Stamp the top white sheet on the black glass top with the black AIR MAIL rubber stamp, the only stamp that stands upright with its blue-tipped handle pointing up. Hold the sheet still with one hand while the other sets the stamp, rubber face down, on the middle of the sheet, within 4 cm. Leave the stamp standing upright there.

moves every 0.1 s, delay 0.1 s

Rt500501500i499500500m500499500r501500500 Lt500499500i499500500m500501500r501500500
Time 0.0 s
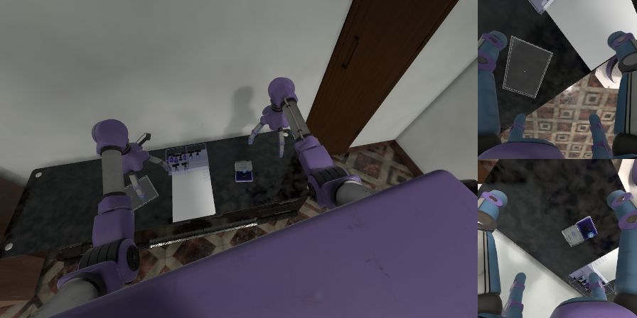C555 R539682412500600500404500472196t500390679i609500679m500609679r391500679 L394687361500600500596500528195t500610679i610500679m500390679r390500679

R498503498500500501500t500512500i488500500m500488500r512500500 L502503499500499499500t500488500i488500500m500512500r512500500
R496506496499501503500 L506508497500497499500i488500500m500512500r512500500
R494511493499502506500t500510499i489500499m500489499r511500499 L511515494499495498500t500490500i489500500m500511500r511500500
R492516491499502508500t500506499i490500499m500490499r510500499 L515520493499493497500t500494500i489500500m500511500r511500500
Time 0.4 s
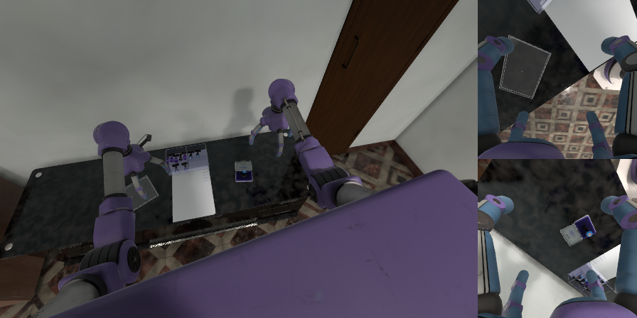C555 R537684410496600499404496474175t500403679i597500679m500597679r403500679 L397690359502600500595498532176t500598679i597500679m500403679r403500679

R489520488498503510500t500505500i489500500m500489500r511500500 L517524491499492496500t500495500i489500500m500511500r511500500
R488522487498503511500t500506500i488500500m500488500r512500500 L518527489499491496500t500495500i489500500m500511500r511500500
R488524487498503511500t500507500i487500500m500487500r513500500 L519529489499490496500t500494500i489500500m500511500r511500500
R488524487498504512500t500508500i488500500m500488500r512500500 L520530489500490495500t500492500i489500500m500511500r511500500
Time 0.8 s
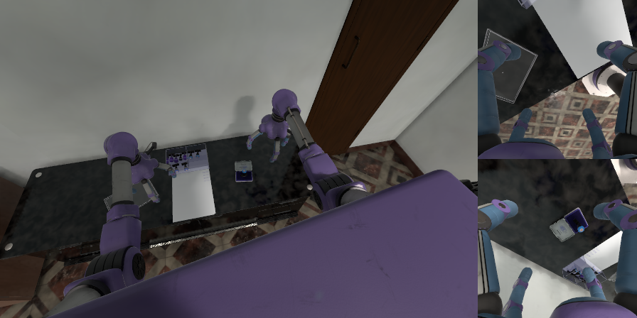C555 R531694405481598497404480478153t500410679i583500679m500583679r417500679 L405701355508600498589494544156t500591679i584500679m500416679r416500679

R487524487498504512500t500508500i488500500m500488500r512500500 L520529490500490495500t500492500i489500500m500511500r511500500
R487524488498503512500t500509500i488500500m500488500r512500500 L520529490499490495500t500491500i488500500m500511500r511500500
R487525488498503512500t500509500i488500500m500488500r512500500 L519529490499490495500t500491500i488500500m500512500r512500500
R487525489499504512500t500510500i488500500m500488500r512500500 L519530489499490496500t500491500i488500500m500512500r512500500
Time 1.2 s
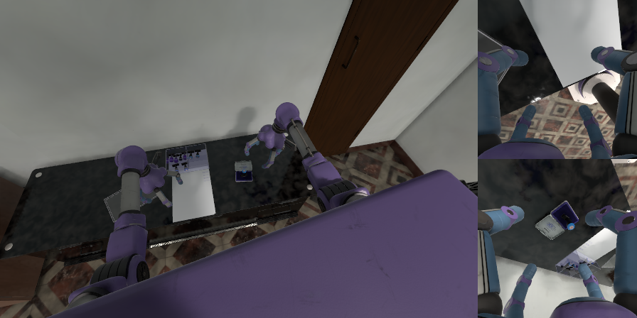C555 R525704399464593495408463484128t500421679i568500679m500568679r432500679 L413714351515599499581488558131t500580679i570500679m500429679r429500679

R488524489499504512500t500510500i488500500m500488500r512500500 L518530490500490496500t500491500i488500500m500512500r512500500
R488524490498503511500t500512500i488500500m500488500r512500500 L517529491500490496500t500491500i488500500m500512500r512500500
R489522492498503510500t500512500i488500500m500488500r512500500 L515528491499491496500t500489500i488500500m500512500r512500500
R490520493499503509500t500512500i488500500m500488500r512500500 L513525492500492496500t500488500i487500500m500513500r513500500
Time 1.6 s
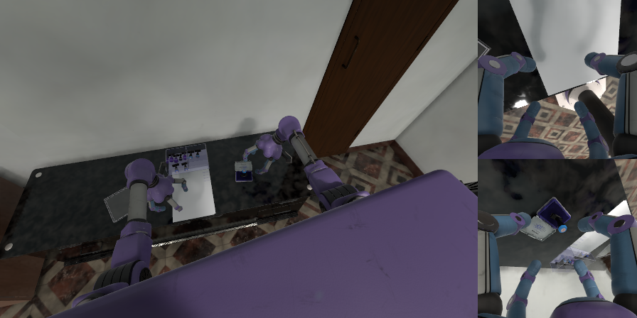C555 R519714395449586494415449490100t500435679i554500679m500554679r446500679 L421727347521598500571485569105t500568679i556500679m500443679r444500679

R492518495499502508500t500512500i488500500m500488500r512500500 L509521495500493497500t500488500i487500500m500513500r513500500
R493515496499502507500t500512500i494500500m500494500r510500500 L507518496500495498500t500487500i487500500m500513500r513500500
R494511499500502505500t500512500i495500500m500495500r505500500 L505514498500496498500t500487500i487500500m500513500r513500500
R496508499500501503500t500512500i496500500m500496500r503500500 L503510498500497498500t500487500i487500500m500513500r513500500
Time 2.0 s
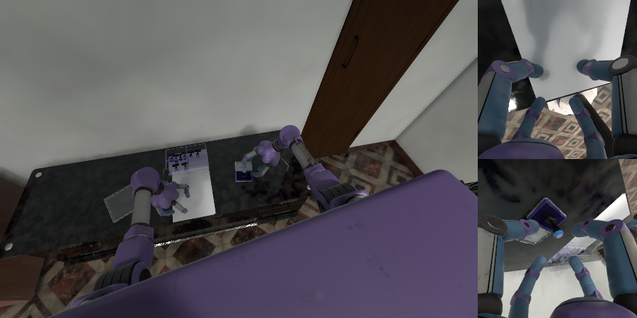C555 R516720393441580494420440493076t500449679i544500679m500544679r457500679 L424734345525597501565483574077t500554679i543500679m500457679r457500679

R498505499500501502500t500503499i493500498m500493498r506500498 L501506499500498499500t500487500i487500500m500513500r513500500
Rt500510496i479500493m500479493r520500493 Lt500487499i492500499m500512499r512500499
Rt500504499i494500498m500494498r506500498 Lt500487499i493500499m500507499r507500499
Rt500512497i487500495m500487495r512500495 Lt500487500m500504500r504500500
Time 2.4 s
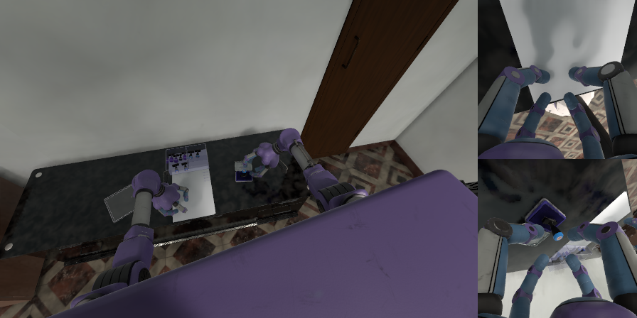C555 R515722393439579495421438494049t500461676i530500675m500530675r471500675 L425737345526597502562482576043t500535679i529500679m500473679r473500679

Rt500497503i511500504m500511504r489500504 Lt500497499i493500498m500506498r506500498
Rt500497502 L500500500t500501500i499500500m500501500r501500500
R499500500t500497502i509500504m500509504r491500504 Lt500495498i494500497m500507497r507500497
R496505500i498500500m500498500r501500500 L500504500t500485494i483500491m500517491r517500491
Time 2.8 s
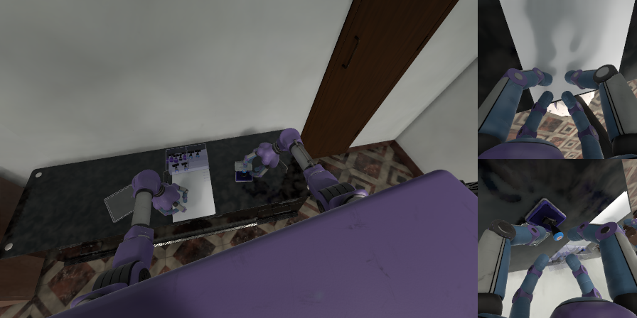C555 R515722393439579495421438494059t500460678i538500678m500538678r462500678 L425737345526597502562482576034t500530678i524500678m500476678r476500678

R491512500t500500501i500500501m500500501r500500501 L500508499t500500501i501500501m500498501r498500501
R487516499t500504499i495500498m500495498r505500498 L500511497t500501501i500500501m500499501r499500501
R485517499t500500501i502500501m500502501r499500501 L501512496t500505503i511500505m500489505r489500505
R487516498t500501500 L501511496t500500501
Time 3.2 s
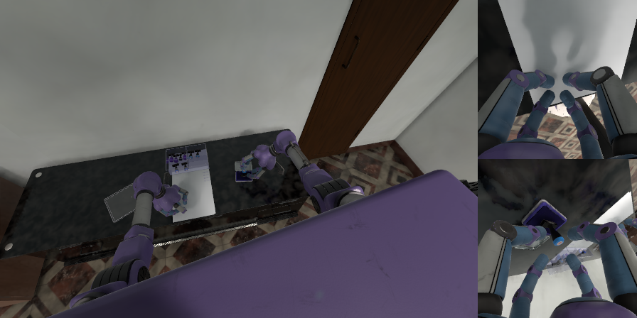C555 R510728393438579495422438494053t500463678i535500678m500535678r465500678 L425741344526597501562482576027t500526678i521500677m500479677r479500677

R491512499 L501508497t500500501i505500502m500495502r495500502
R494507500m500501500 L500504498
hold
R500501500
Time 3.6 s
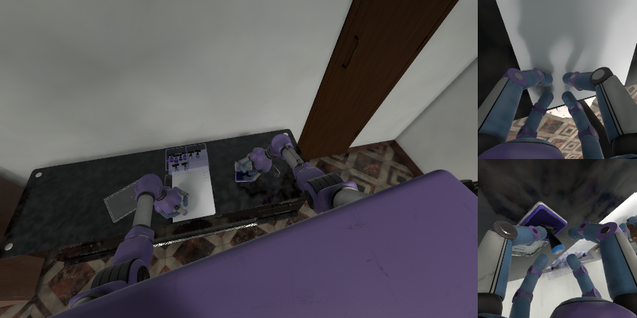C555 R507732393438579495422438494056t500462679i538500679m500538679r463500679 L425743343526597502562482576030t500526679i524500678m499476678r475500679

Li502500502m501497501
Li503499502m501496502
hold
Ri493500501m500493501r507500501 Lm501496502
Li504499502
Ri493500501m500493501r507500501 Lm501496502
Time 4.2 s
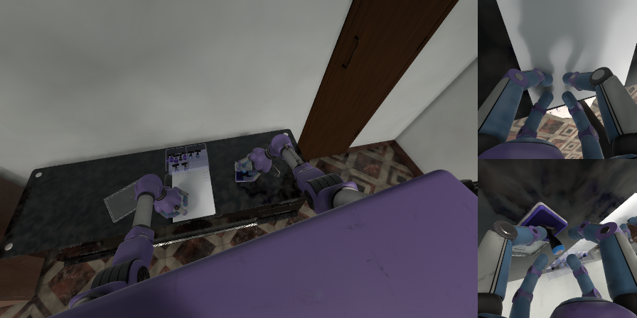C555 R507732393439579495421438494055t500462679i537500679m500537679r463500679 L425743343526597502562482576031t500526679i524500678m500476678r475500679

Ri493500500m500493500r507500500 Li505499502m501495502
Ri493500500m500492499r507500500
Ri493500500m500492499r507500500
Ri492500499r508500499 Li506500503m501495503
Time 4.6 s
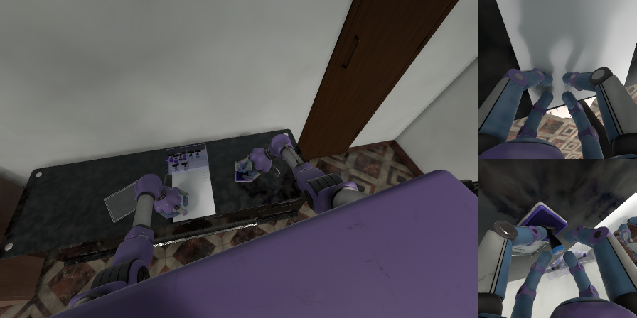C555 R507732393439579495421438494045t500462679i527500680m500526679r473500680 L425743343526597502562482576031t500526679i524500678m500475678r475500679

Ri490500498r510500498 Lm501494503
Ri489500497r511500497
Ri489500496r511500496 Li506500503
Ri488500495r513500494
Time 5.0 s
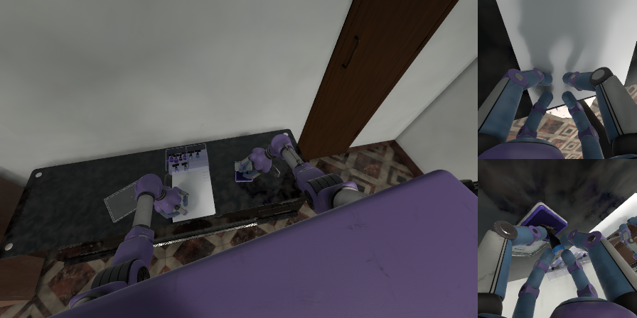C555 R507732393439579495421438494041t500462679i519500679m500523679r481500680 L425742343526597502562482576031t500526679i525500679m500475679r475500679

hold
Li507500503m501493503
Ri488500494
R500501500
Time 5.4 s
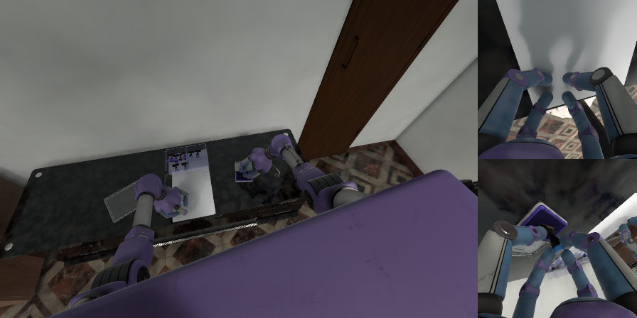C555 R507732393439579495421438494041t500463679i518500680m500523679r483499679 L425742343526597502562482576031t500526679i525500679m500475679r475500679

hold
R500502500 Li508500503
R499499500
R497489499 Lm501493502
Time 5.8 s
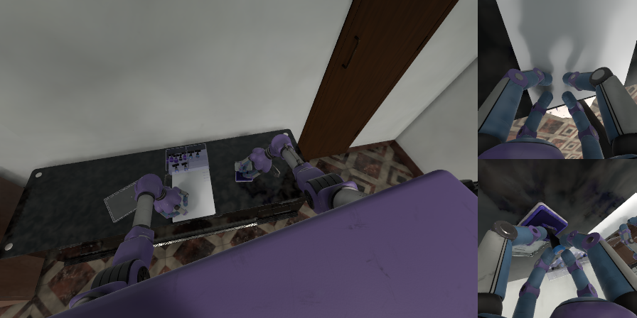C555 R507732393439579495421438494041t500463679i518501680m500523679r483500679 L425742343526597502562482576031t500526679i525500679m500475679r475500679

R491480496 Lm501492502
R477478492500499500500
R464483488
R456489485500498501500 Lm501494503
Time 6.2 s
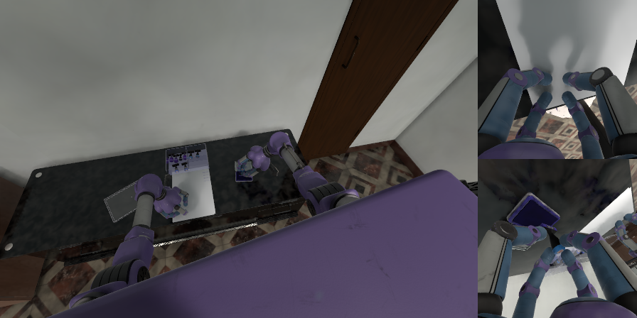C555 R503725391439579495421439493041t500462679i518501680m500523679r483499679 L425742343526597502562482576033t500526679i525500679m500473679r475500679

R454495483499497501500 Li508500503m501495503
R452499483
R453502484500498500500
R454504483500498500500
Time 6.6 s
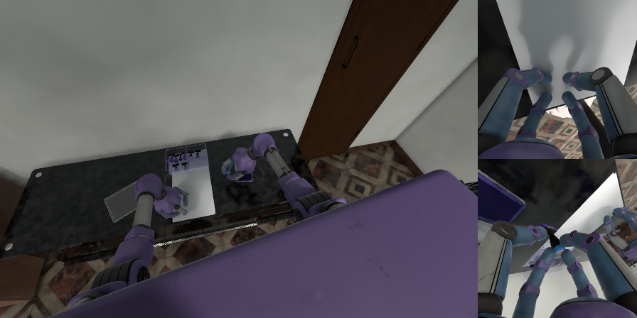C555 R483722384439579493422438491041t500462679i518501680m500523679r483499679 L425742343525597502563482576033t500526679i526500679m500473679r475500679

R453505484500498500500
R453506483500498500500 Lm501496502
R455507484
R457507485500499500500
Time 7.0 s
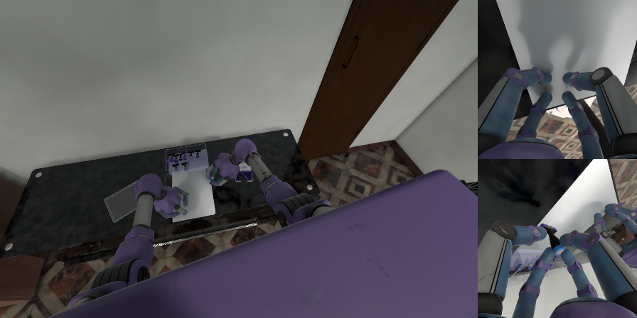C555 R463725376439579491422438489041t500463679i518501680m500523679r483499679 L425742343525597502563482576033t500526679i526500679m500473679r475500679

R460508485500498500500 Li506499502
R466507487
R473506490
R480505493501500500500 Lm501496502
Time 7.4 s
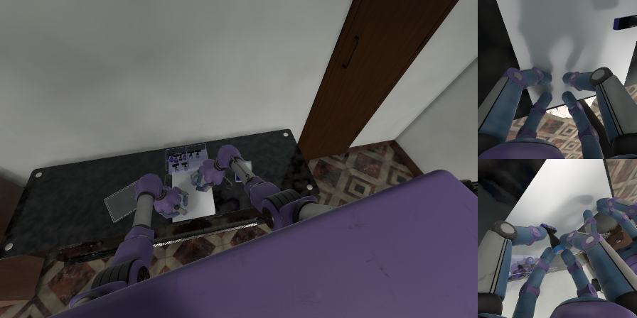C555 R446728370439579489423438487041t500462679i518501680m500523679r483499679 L425742343525597502563482576033t500526679i527500679m500473679r475500679

R487504495
R494501498 Lm501497502
R498500500 Li505499502
hold
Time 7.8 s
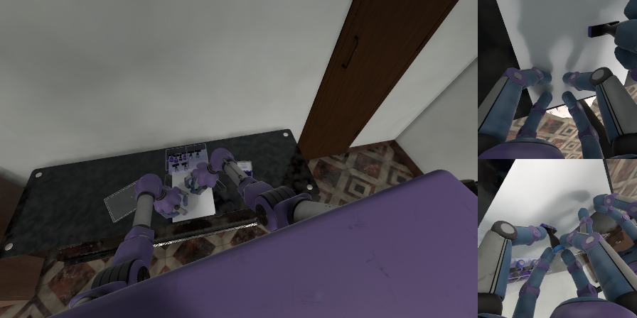C555 R440729368439579490423438487041t500462679i518501680m500523679r483499679 L425742343525597502563482576033t500526679i527500679m500474679r475500679

hold
R500504500 Li504498502m502497502
R500507500
R500509501
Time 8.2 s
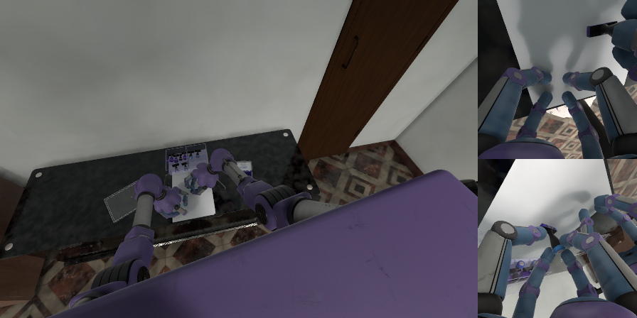C555 R440731368439579490423438487041t500462679i518501680m500523679r483499679 L425742343525597502563482576032t500526679i527500679m500474679r475500679

R500509501
R500508501 Li503498502
R500507500
R500505500
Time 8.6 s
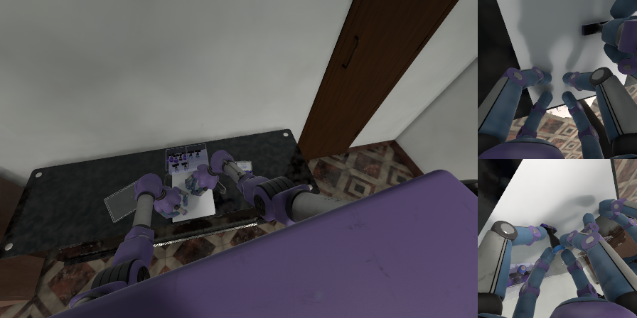C555 R440734368439578490423438487041t500463679i518501680m500523679r483500679 L425742343525597502563482576033t500526679i527500679m500474679r475500679

R501503499500500499500 Li503498502
Rm500498499 Lm502497501
Rm500497498 Li503498502
R500501500m500495498
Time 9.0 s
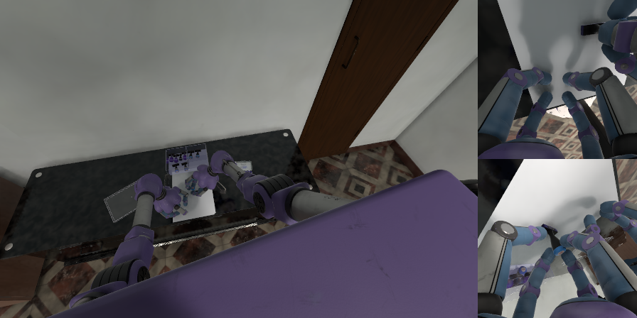C555 R440735368439579490422438487042t500463679i518502680m500524679r483500679 L425742344525597502563482576033t500526679i526500679m500474679r475500679

Rm500494497
Ri507500500m500507500r493500500 Lm502498501
Rm500507500
Ri507501500m500507500r493501500 Li503499501
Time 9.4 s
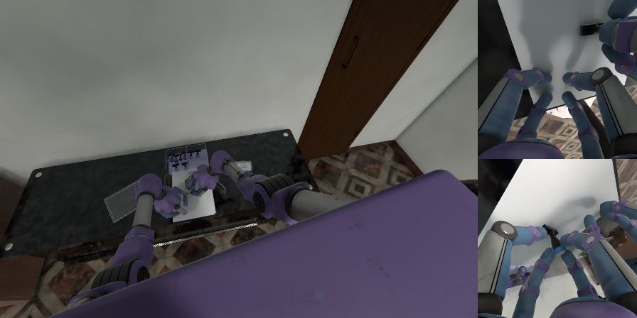C555 R440735368439579490422439487045t500462679i521501679m500527679r480500679 L425742344525597502563482576033t500526679i526500679m500474679r475500679

Ri507500500m500507499r493501500
Ri507499500m500507500r493500500
Ri507499499m500509500r493500499
Ri507499499m500507501r493500499
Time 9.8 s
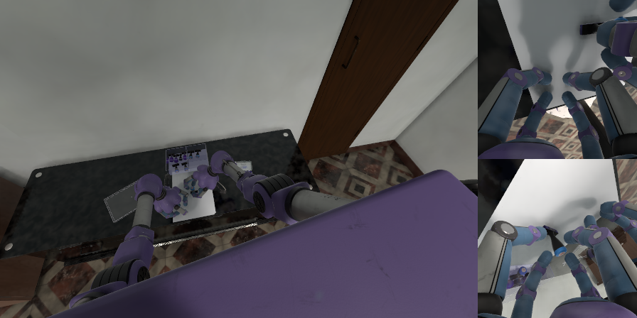C555 R440735368439579490422439487052t500462679i528501679m500534678r473500679 L425742344525597502563482576033t500526679i526500679m500474679r475500679

Ri508499500r492500500 Lm503498500
Ri509499501r490500501
hold
Lm501499501
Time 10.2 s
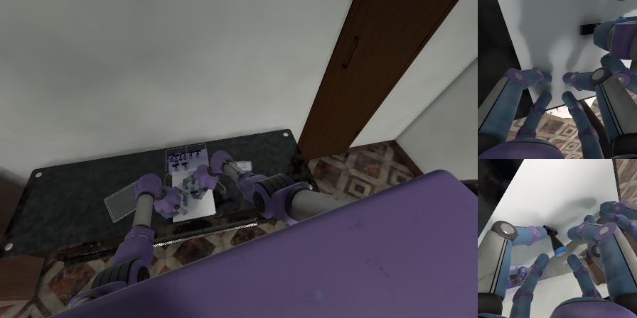C555 R440735368439579490422439487058t500462679i539500679m500539679r462500679 L425742344525597502563482576033t500526679i526500679m502474678r475500679

Ri501500500
Li502499501m500499501
R501499500t500493500i505500500m500505500r495500500
R505494501t500481500i517500500m500517500r484500500 L502499498i502498501m499499501
R510488502t500479500i519500500m500520500r481500500 L502495498
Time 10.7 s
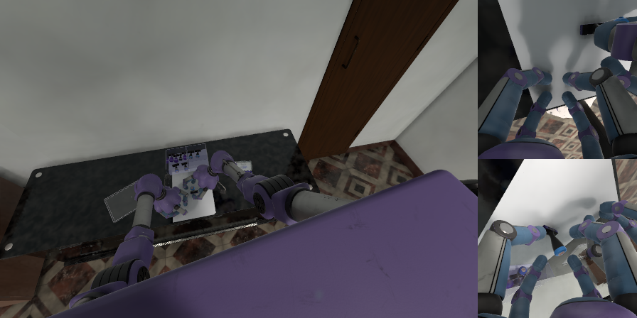C555 R441734368439579490422439487071t500455679i545500679m500545679r455500679 L425742343525597502563482576033t500526679i527500679m501474679r475500679

R516481503m500515500 L501492499
R521476504 L499490500i499501500m499501500
R525473505 L496484499i498502499m499501499
R526473505 L492476499
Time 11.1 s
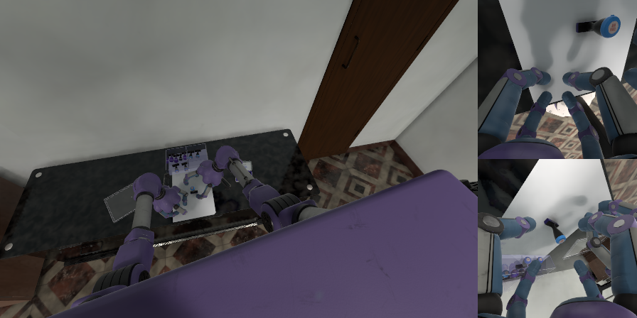C555 R449724370440579490422439487100t500440679i559500679m500559679r441500679 L425737343526597502562482576033t500526679i527499680m500474679r475500679

R524474505 L487469498
R522477504 L483465498
R519481504 L482467497
R515485504 L484472497
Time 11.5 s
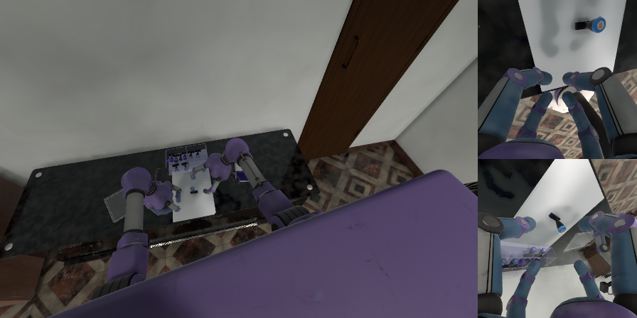C555 R459714372440579490422439487100t500440679i559500679m500559679r440500679 L418723342525597502562482576032t500526679i526500679m500474679r475500679

R512489503 L489479498
R508493502 L492486499
R504496501 L496493499
hold
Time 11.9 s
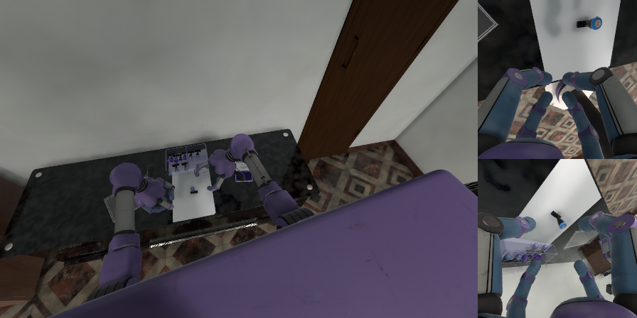C555 R463710372439579490422439487100t500440679i559500679m500559679r440500679 L415717341526597502562482576032t500526679i526500679m500474679r475500679

L500500500500500500500
hold
hold
hold
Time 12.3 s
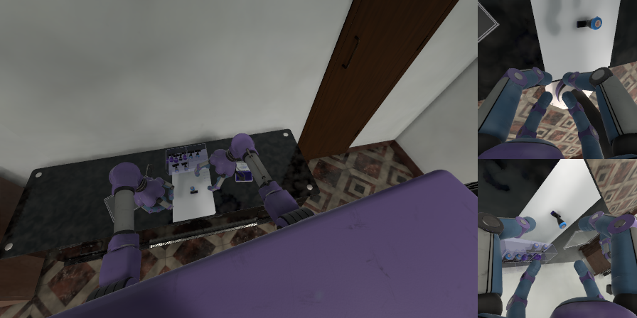C555 R463710372439579490422439487100t500440679i559500679m500559679r440500679 L415717341526597502562482576032t500526679i526500679m500474679r475500679

hold
hold
hold
hold
